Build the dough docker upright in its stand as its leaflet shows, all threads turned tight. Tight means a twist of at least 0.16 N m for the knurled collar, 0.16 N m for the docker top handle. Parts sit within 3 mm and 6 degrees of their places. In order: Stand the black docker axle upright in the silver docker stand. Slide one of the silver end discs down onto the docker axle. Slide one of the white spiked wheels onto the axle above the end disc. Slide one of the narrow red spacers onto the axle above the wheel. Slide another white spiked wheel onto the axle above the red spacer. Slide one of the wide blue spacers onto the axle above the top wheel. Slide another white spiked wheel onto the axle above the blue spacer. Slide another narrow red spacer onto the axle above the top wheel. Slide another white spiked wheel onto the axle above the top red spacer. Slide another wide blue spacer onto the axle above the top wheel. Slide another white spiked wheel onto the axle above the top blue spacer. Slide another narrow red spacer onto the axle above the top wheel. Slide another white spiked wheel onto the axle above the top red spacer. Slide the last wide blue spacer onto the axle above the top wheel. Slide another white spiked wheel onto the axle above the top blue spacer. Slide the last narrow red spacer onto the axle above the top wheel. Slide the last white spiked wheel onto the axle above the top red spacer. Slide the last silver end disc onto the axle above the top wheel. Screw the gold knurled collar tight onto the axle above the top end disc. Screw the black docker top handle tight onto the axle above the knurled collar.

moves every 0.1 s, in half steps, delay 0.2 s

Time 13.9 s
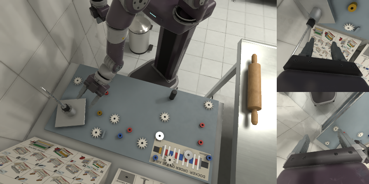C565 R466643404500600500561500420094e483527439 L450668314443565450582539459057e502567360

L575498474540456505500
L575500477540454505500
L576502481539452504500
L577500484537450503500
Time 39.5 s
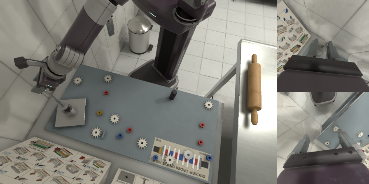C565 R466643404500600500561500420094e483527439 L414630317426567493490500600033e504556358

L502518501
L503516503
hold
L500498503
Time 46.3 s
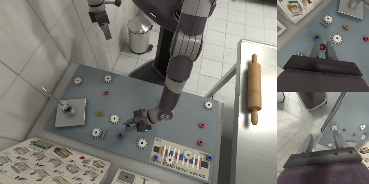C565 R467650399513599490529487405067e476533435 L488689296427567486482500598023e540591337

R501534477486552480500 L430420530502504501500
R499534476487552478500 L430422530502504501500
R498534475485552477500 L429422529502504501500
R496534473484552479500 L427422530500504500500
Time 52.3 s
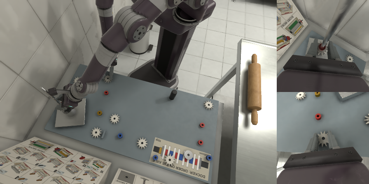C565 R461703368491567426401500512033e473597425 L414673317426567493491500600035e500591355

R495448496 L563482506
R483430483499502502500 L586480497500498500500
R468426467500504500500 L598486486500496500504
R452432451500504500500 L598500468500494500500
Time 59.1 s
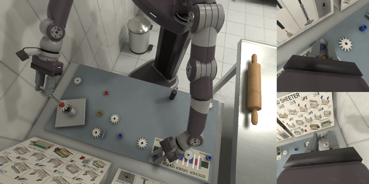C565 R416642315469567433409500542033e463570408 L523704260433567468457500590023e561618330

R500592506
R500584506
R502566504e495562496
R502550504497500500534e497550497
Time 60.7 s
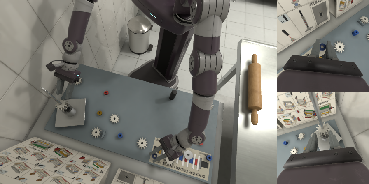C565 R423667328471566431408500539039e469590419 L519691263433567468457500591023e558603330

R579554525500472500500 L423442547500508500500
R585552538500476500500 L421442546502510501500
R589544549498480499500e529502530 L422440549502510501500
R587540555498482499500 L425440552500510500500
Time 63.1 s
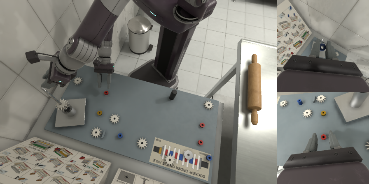C565 R460693348494567426400500508039e482602433 L422623318427568493490500599023e512549361

hold
hold
hold
hold
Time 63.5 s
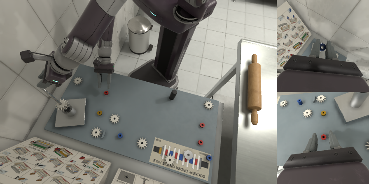C565 R460693348494567426400500508039e482602433 L421622318426567492490500599023e511550361

R500498500 L502500501
hold
hold
hold
L487498500
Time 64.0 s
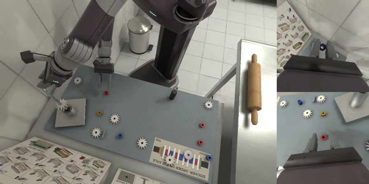C565 R460693348494567426400500508039e482602433 L421623318426567492490500599023e511550361

L473502498
L469504500
L472504499
L480506502
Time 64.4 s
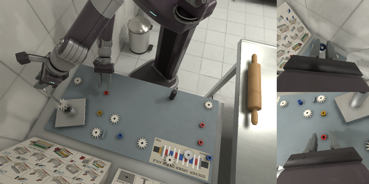C565 R460693348494567426400500508039e482602433 L416624317427567493490500599023e508553360

L489508501
L496514502
L500518503
L500522503
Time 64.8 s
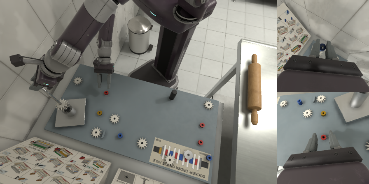C565 R460693348494567426400500508039e482602433 L413626317426567493490500599023e505556359

L500524503
L502522501
L503520503
L503518503
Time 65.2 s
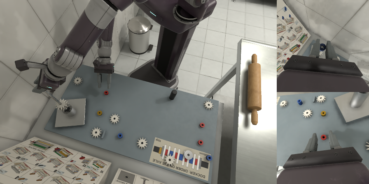C565 R460693348494567426400500508039e482602433 L413632317426567492490500599023e504559359

L500514503
hold
L502500504
hold
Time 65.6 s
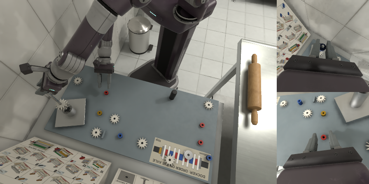C565 R460693348494567426400500508039e482602433 L413635317426567493490500599023e504562358

hold
L502532501
L502568501
L500586500
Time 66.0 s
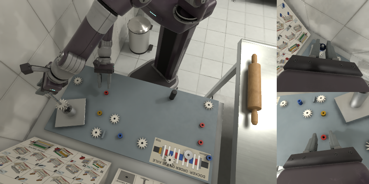C565 R460693348494567426400500508039e482602433 L413638317427567493490500599023e503564358

L502590501499500502500
L503584503
L503578503
L503566503
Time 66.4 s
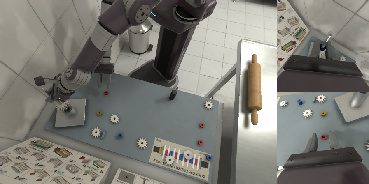C565 R460693348494567426400500508039e482602433 L413657317426567493490500600023e501579356

L502548501500500500512
L502524504
L502506504
hold
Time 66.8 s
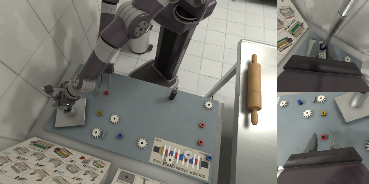C565 R460693348494567426400500508039e482602433 L413668317426567493490500600035e501589356

L506496502
L530490505
L559482505
R503498503 L581480500499498502500
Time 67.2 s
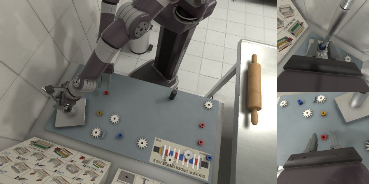C565 R460693348494567426400500508039e482602433 L416668317426567493490500600035e502587356

L596486492500496500532
L600500475501492498500
L596512461501490498500
L594518454500490500500
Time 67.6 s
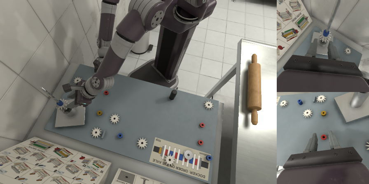C565 R461693348494567426400500508039e482602433 L435665315426567490487500599067e514580357

L593518456500490500500
L596518455500488500500
L596518455501488498500
L596518455501488498500e545510481
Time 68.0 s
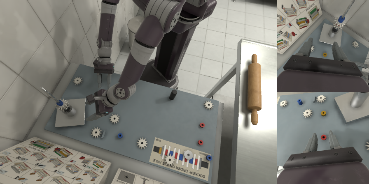C565 R460693348494567426400500508039e482602433 L456669304427566484479500598067e526581353

L594516454498488499500e547512482
L594516454498488499500e545512481
L594516454500490500500
L596518455500490500500
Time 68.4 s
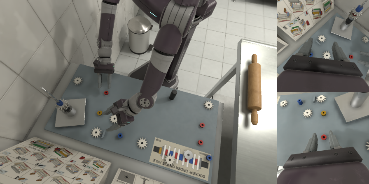C565 R461693348494567426400500508039e482602433 L476673293429567478470500596067e536583348

L594516457498488499500
L594516457500488497500
L593516456501488498500
L596516455500488500500
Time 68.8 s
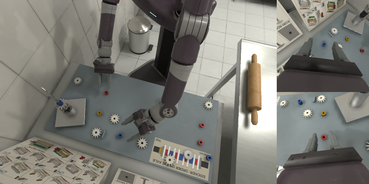C565 R461693348494567426400500508039e482602433 L500678282431567472462500592067e547586343

L594516457498488499500
L593516456498488499500
L593516456498488499500
L594516457498488499500
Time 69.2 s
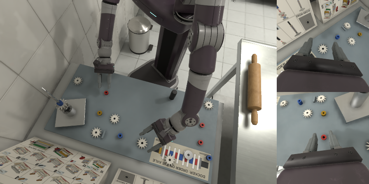C565 R461693348494567426400500508039e482602433 L518682273433567467455500589067e558591338

L594516457498488499500
L585518459500488500500
L574524466500490500500
L545530481498494499500
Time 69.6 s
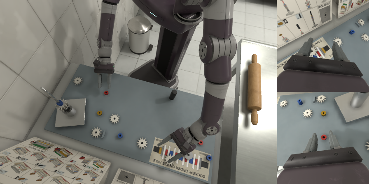C565 R461693348494567426400500508039e482602433 L538686263436567462448499585067e568599334

L518530494498496499500
Re501498498 L503520500e499530507
L502508501
L500502503
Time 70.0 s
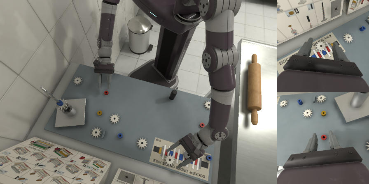C565 R461693348494567426400500508039e482602433 L544693259437567460446500584067e571607333

hold
hold
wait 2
L497496503
L497494503
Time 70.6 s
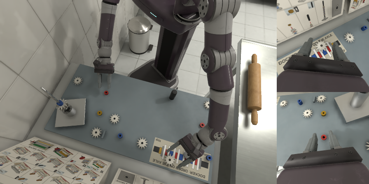C565 R461693348494567426400500508039e482602433 L544693259438567459445500584067e571608333

hold
hold
hold
L491516498
L484532494500502500500
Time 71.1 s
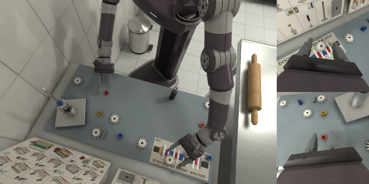C565 R461693348494567426400500508039e482602433 L544693259438567459445500584067e571607333

L487536494
L493530496
L497522500
L499514502
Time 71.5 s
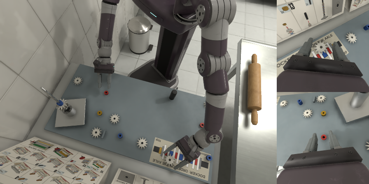C565 R460693348494567426400500508039e482602433 L541700258437567460446499584067e569616333

L500510503
L500506503
hold
hold
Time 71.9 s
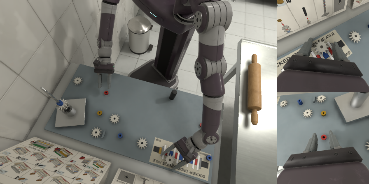C565 R461693348494567426400500508039e482602433 L541704258437567460446500584067e569620333

L500496503500500500465
hold
hold
hold
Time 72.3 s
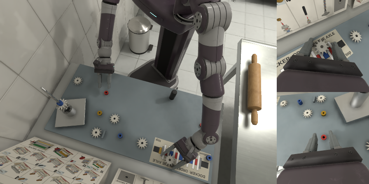C565 R461693348494567426400500508039e482602433 L541704258437567460446500584035e569620333

L500494503e500490494
L499470504
L495444506
L472428518498504499500
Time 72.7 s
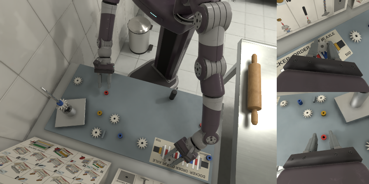C565 R461693348494567426400500508039e482602433 L541703258437567460446500584033e569616332

L447422531500508500500
L428428541500510500500
L417436548500512500500
L415442551502512501500
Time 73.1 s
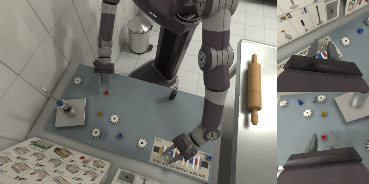C565 R461693348494567426400500508039e482602433 L533688262436567461448501586033e564597334

L413442550502512501500
L413442550502514501500
L412442551502512501500
L412442551502512501500
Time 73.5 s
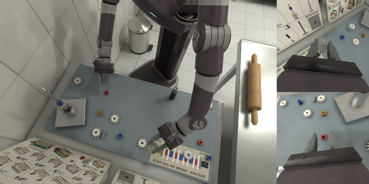C565 R461693348494567426400500508039e482602433 L515675272434567467455501590033e554583339

L412442551502512501500
R500498503 L415442551500512500500
L415442551499512502500
L412442551500512503500
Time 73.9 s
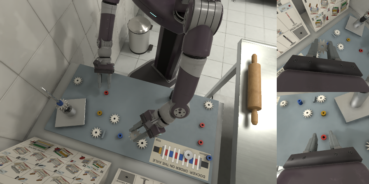C565 R460693348494567426400500508039e482602433 L496663283432567472463500593033e545571345

L415442551502512501500
L415440551502512501500
L415442551502512501500
L412442551500514500500
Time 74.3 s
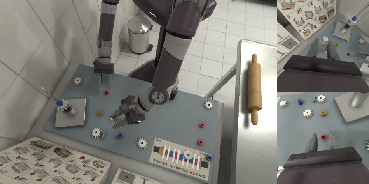C565 R460693348494567426400500508039e482602433 L477651294429567478470500595033e537562352

L415442551500512500500
L413440552502512501500
L415440551502512501500
L415442551499512502500
